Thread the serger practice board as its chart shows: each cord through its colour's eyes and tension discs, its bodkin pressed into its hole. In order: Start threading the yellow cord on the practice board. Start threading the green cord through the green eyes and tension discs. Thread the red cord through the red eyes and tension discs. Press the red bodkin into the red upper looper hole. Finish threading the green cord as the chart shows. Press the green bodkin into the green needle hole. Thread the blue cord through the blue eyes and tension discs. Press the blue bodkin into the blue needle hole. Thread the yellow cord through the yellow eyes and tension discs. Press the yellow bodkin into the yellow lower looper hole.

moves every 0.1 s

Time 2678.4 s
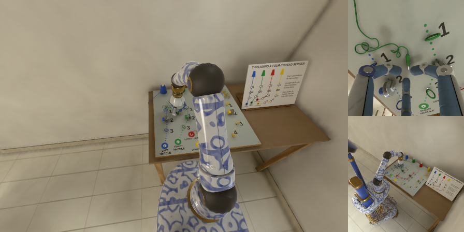C551 R506662384500600500565500424022t500481633i516509633m484510632e521554318 E494551

hold
hold
hold
hold
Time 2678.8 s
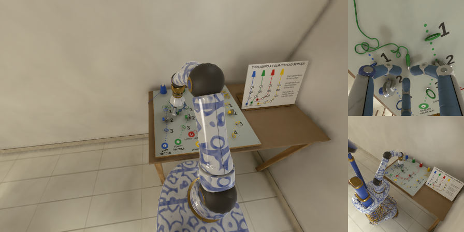C551 R506662384500600500565500424022t500481633i516509633m484510632e521554318 E494551

hold
hold
hold
hold
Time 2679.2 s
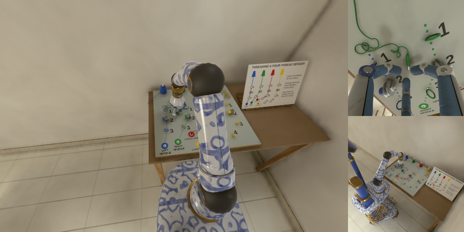C551 R506662384500600500565500424022t500481633i516509633m484510632e521554318 E494551

R500498496502496499500t500502500i499499500m501499500
R501498492503492499500t500503499i497498498m503498499
R501501489504490499500t500502500i498499500m501499500
R501505490505490499500i499499500m501499500
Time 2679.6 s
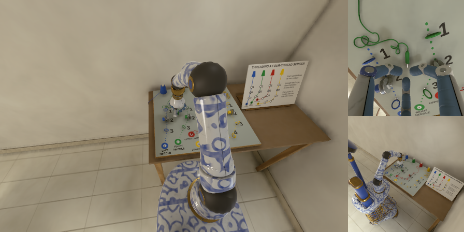C551 R506662381501600504572502431017t500483632i514508632m486509632e521551315 E494551

R500504493503494499500t500502499i497498499m503498499
Rt500499500i499500500m500500501
Rt500502499i497499499m502498499
Rt500501501i500500501m500500501
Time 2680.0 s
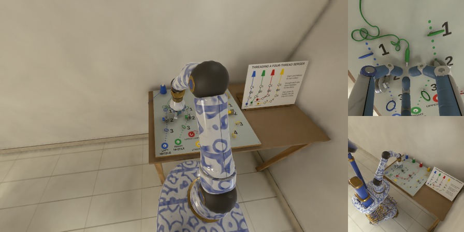C551 R506663379501600507576504435015t500484632i513508632m487508632e521550313 E494551

Rt500501500i499499499m502499499
Rt500502499i497498498m503498498
R500501500t500500501i500500501m500500501
R501504500500499500500
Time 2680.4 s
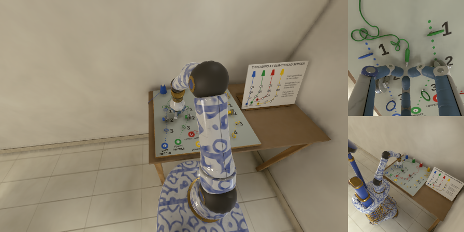C551 R506663379501600507576503435010t500486632i511506631m489506631e521550314 E494551

R501508499t500500501
R501510499
R500510500
R500510500
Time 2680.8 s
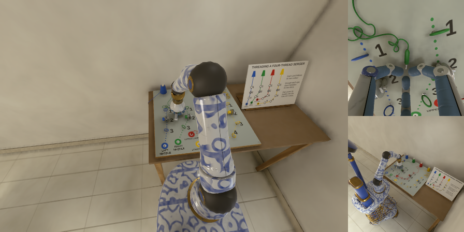C551 R506667379501600507576503436013t500486633i512507633m488507633e520552315 E494551

R500508500
R500506500
R500504500
R500502500
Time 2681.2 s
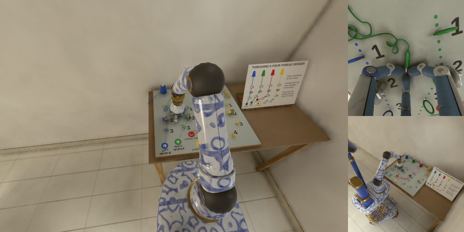C551 R506670379501600507576503436013t500486633i512507633m488507633e520553317 E494551

hold
hold
R500501500
hold
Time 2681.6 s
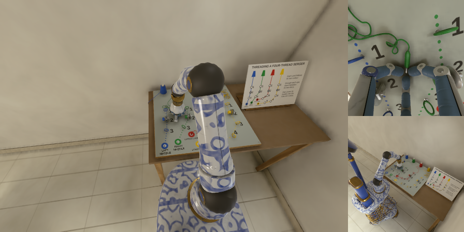C551 R506671379501600507576503436013t500486633i512507633m488507633e520553317 E494551

hold
hold
hold
R500500500
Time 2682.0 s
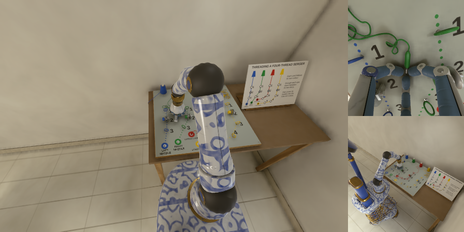C551 R506671379501600507576503436013t500486633i512507633m488507633e520553317 E494551

R500501500
hold
hold
hold
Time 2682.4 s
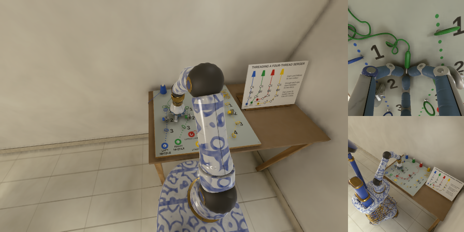C551 R506671379501600507576503436012t500486633i512507633m488507633e520553317 E494551

R501499500
R501498500
hold
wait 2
Rt500503500i497498500m503499500
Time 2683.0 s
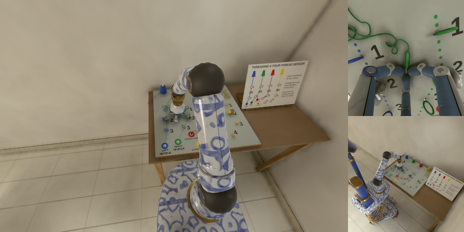C551 R506671379501600507576503436012t500486633i512507633m488507633e520553317 E494551

Rt500505500i495497500m505497500
Rt500505500
Rt500505500i495497500m505497500
Rt500505500i495497500m505497500
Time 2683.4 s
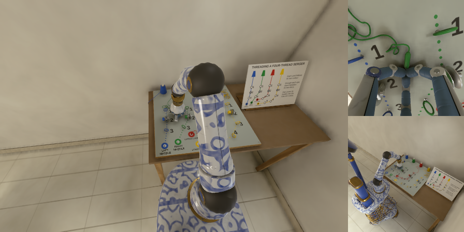C551 R506671379501600507576503436001t500491633i507504633m493504633e520553317 E494551

Rt500501499i499499499m502499499
Rt500502498i497498497m503498497
Rt500502497i496498496m503498496
Rt500504498i495497497m504498497
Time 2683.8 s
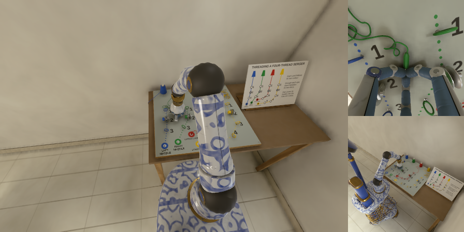C551 R506671379501600507576503436000t500492633i507504633m493504633e520553317 E494551

hold
hold
hold
R501498499
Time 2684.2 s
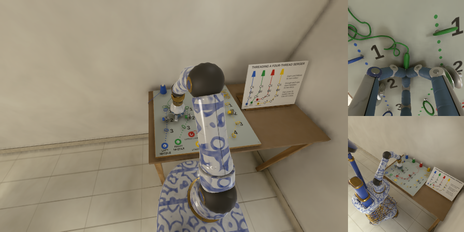C551 R506671379501600507576503436000t500492633i507504633m494504633e520553317 E494551

R501495499
R500494500
R500494501
R500494500
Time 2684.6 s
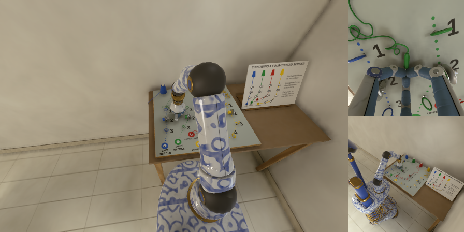C551 R507668379501600507576503436000t500492633i507504633m494504633e520552316 E494551

R500495500
R500497500
hold
hold
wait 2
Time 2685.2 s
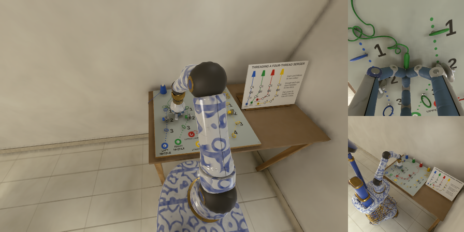C551 R507667379501600507576503436000t500492633i507504633m494504633e520552315 E494551

R500497501500496500500
R501494503501491499500e507498499
R502493504501487499500
R502495504501485499500
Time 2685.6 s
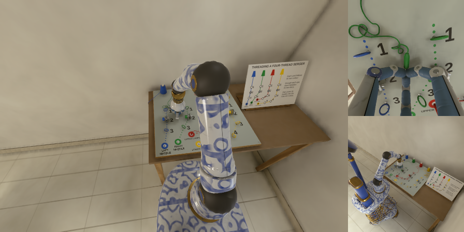C551 R507665380501600508584503445000t500492633i507504633m494504633e523551315 E494551

R501497504501485499500
R502497505501485499500
R502497505501485499500
R502498504501485499500
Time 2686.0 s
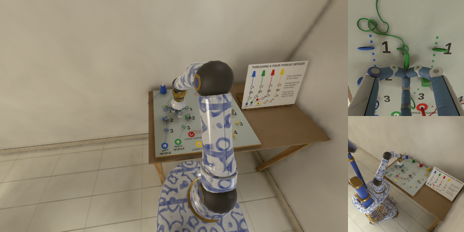C551 R508664382501600509594502466000t500492633i507504633m494504633e525551315 E494551

R502498504501485499500
R502498505501485499500
R502498505501485499500
R502499505501484499500
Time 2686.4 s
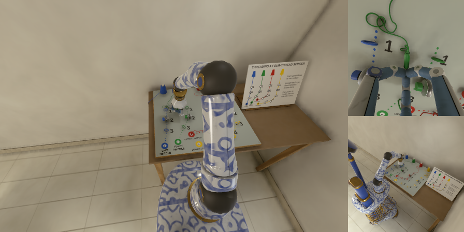C551 R509663384500599511599501489000t500492633i507504633m494504633e527551316 E494551

R502499504501484499500
R502499504501485498500
R502498505502485498500
R502498505502485499500
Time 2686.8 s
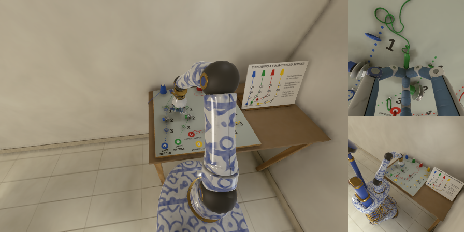C551 R509663386500599512599498513000t500492633i507504633m494504633e529552317 E494551

R502499505501485499500
R502499505501485498500
R502499505501485498500
R502499504501485498500
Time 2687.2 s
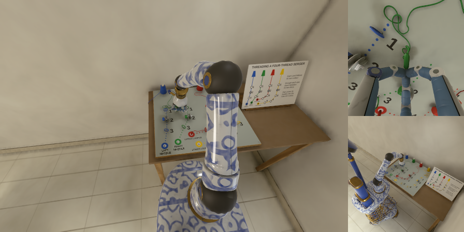C551 R510662389499599514594496535000t500492633i507504633m494504633e531552318 E494551

R502499504501485498500
R502499505502485498500
R502499505502485498500e509502503
R502499505501485498500
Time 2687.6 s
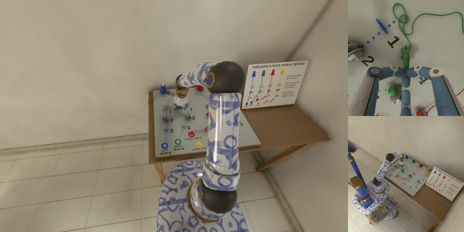C551 R511662391499599516583492556000t500492633i507504633m494504633e534553319 E494551

R502499505501485498500
R502499504502485498500
R503500504502485498500
R502500505501485498500
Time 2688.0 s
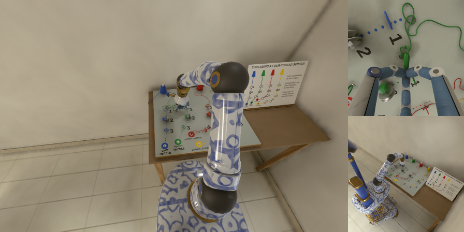C551 R512662393498598517567488573000t500492633i507504633m494504633e537554320 E494551

R502500505501485497500
R502499505501485497500
R502499505502485498500
R502499505502485498500
